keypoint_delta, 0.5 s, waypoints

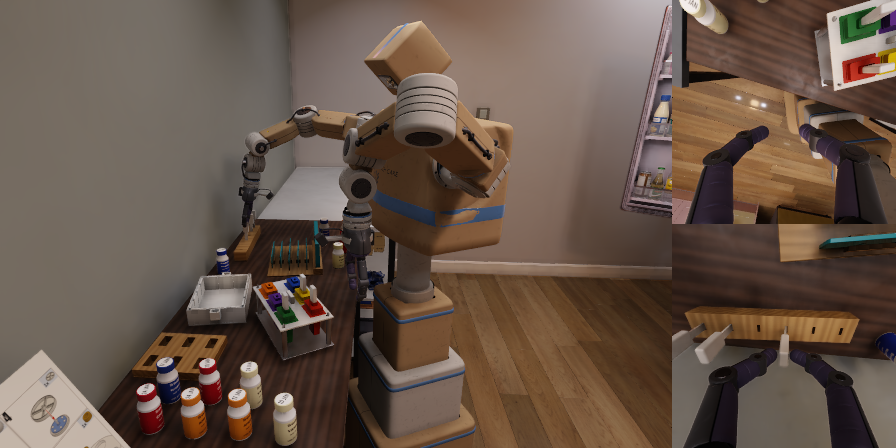R -350 573 1572, -21 98 2, -3 1 -100, 14, tips 0 -16 146, 0 14 147. L 40 462 840, 0 100 0, -24 0 97, 34, tips 0 26 146, 0 -25 146. Base. Camera 683, 0 35 94, 100 1 0

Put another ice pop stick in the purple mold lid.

R499477500500500486501500514t500511497i500485495 L500500500499500505501500496t500500500i500501499 B500500500
